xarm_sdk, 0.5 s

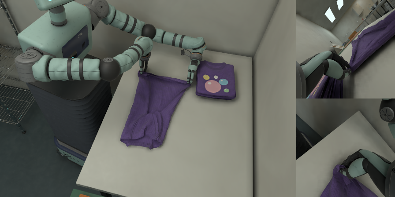R 350 187 23, 6 -45 -89, -12 88 -45, 0, tips 13 34 103, 18 46 105, 3 47 104. L 606 240 23, 11 -45 -88, -21 86 -47, 0, tips 14 -36 102, 18 -49 105, 4 -48 105. Base. Camera 804 -663 1018, -27 55 -79, 90 44 0
right.set_servo_cartesian([350.1, 186.8, 23.4, -153.0, -0.2, -172.1])
right.set_gripper_position(0)
right.move_thumb(13.2, 33.9, 103.2)
right.move_index(18.1, 45.9, 104.6)
right.move_middle(3.1, 46.9, 104.1)
left.set_servo_cartesian([605.7, 240.2, 23.2, -152.2, -0.2, -166.3])
left.set_gripper_position(0)
left.move_thumb(13.8, -35.5, 102.4)
left.move_index(18.3, -48.7, 105.0)
left.move_middle(3.6, -47.5, 104.5)
base.move(0.0, 0.0, 0.0)

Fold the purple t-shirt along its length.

right.set_servo_cartesian([350.7, 188.3, 25.2, -153.4, -0.4, -172.1])
right.set_gripper_position(79)
right.move_thumb(13.1, 28.7, 104.4)
right.move_index(17.8, 50.5, 105.7)
right.move_middle(3.3, 50.9, 105.1)
left.set_servo_cartesian([605.7, 241.3, 26.2, -152.8, 0.1, -166.4])
left.set_gripper_position(91)
left.move_thumb(12.8, -28.3, 104.4)
left.move_index(17.7, -51.2, 105.1)
left.move_middle(3.6, -51.5, 105.5)
base.move(0.0, -0.1, 0.0)
